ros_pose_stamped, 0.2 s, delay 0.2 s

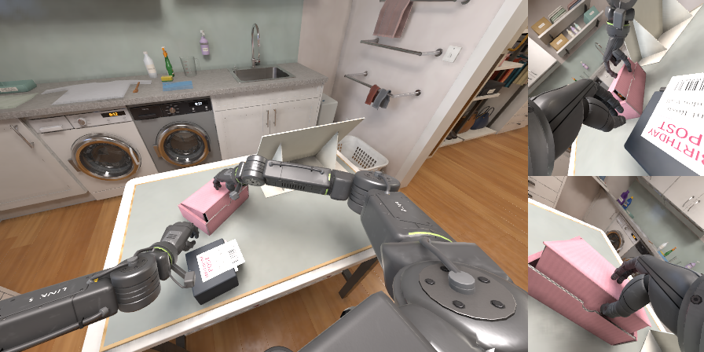R 605 -137 910, 20 10 -98, 87 45 22, 46, tips 12 9 105, 20 67 105, 6 69 105, -8 35 50, -18 34 45. L 467 3 911, 31 -20 -93, -77 51 -37, 5, tips 12 -30 104, 18 -48 105, 3 -48 105, -10 -48 102, -23 -50 91. Base. Head -28 42. Camera 127 -40 1404, 65 -35 -67, -47 -88 0
right_pose: {position: {x: 0.6050, y: -0.1366, z: 0.9099}, orientation: {x: 0.517, y: 0.848, z: 0.094, w: 0.060}}
right_gripper: {position: 0.0459}
right_thumb: {thumb_x: 0.0123, thumb_y: 0.0093, thumb_z: 0.1047}
right_index: {index_x: 0.0203, index_y: 0.0669, index_z: 0.1055}
right_middle: {middle_x: 0.0057, middle_y: 0.0686, middle_z: 0.1051}
right_ring: {ring_x: -0.0081, ring_y: 0.0350, ring_z: 0.0497}
right_little: {little_x: -0.0177, little_y: 0.0337, little_z: 0.0450}
left_pose: {position: {x: 0.4668, y: 0.0028, z: 0.9113}, orientation: {x: -0.466, y: 0.864, z: -0.167, w: 0.091}}
left_gripper: {position: 0.0046}
left_thumb: {thumb_x: 0.0123, thumb_y: -0.0305, thumb_z: 0.1045}
left_index: {index_x: 0.0176, index_y: -0.0477, index_z: 0.1052}
left_middle: {middle_x: 0.0035, middle_y: -0.0477, middle_z: 0.1049}
left_ring: {ring_x: -0.0105, ring_y: -0.0485, ring_z: 0.1022}
left_little: {little_x: -0.0228, little_y: -0.0500, little_z: 0.0915}
base: {forward: 0.0000, left: 0.0000, turn_left: 0.000}
head: {pan: -0.489, tilt: 0.733}

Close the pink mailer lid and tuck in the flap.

right_pose: {position: {x: 0.5986, y: -0.1405, z: 0.8979}, orientation: {x: 0.520, y: 0.853, z: -0.036, w: -0.019}}
right_gripper: {position: 0.0316}
right_thumb: {thumb_x: 0.0124, thumb_y: 0.0180, thumb_z: 0.1043}
right_index: {index_x: 0.0193, index_y: 0.0629, index_z: 0.1045}
right_middle: {middle_x: 0.0057, middle_y: 0.0629, middle_z: 0.1043}
right_ring: {ring_x: -0.0080, ring_y: 0.0350, ring_z: 0.0493}
right_little: {little_x: -0.0179, little_y: 0.0337, little_z: 0.0447}
left_pose: {position: {x: 0.4671, y: 0.0026, z: 0.9112}, orientation: {x: -0.465, y: 0.864, z: -0.167, w: 0.091}}
left_gripper: {position: 0.0044}
left_thumb: {thumb_x: 0.0122, thumb_y: -0.0304, thumb_z: 0.1045}
left_middle: {middle_x: 0.0030, middle_y: -0.0471, middle_z: 0.1053}
left_ring: {ring_x: -0.0105, ring_y: -0.0488, ring_z: 0.1020}
left_little: {little_x: -0.0229, little_y: -0.0505, little_z: 0.0915}
base: {forward: 0.0000, left: 0.0001, turn_left: 0.000}
head: {pan: -0.487, tilt: 0.733}
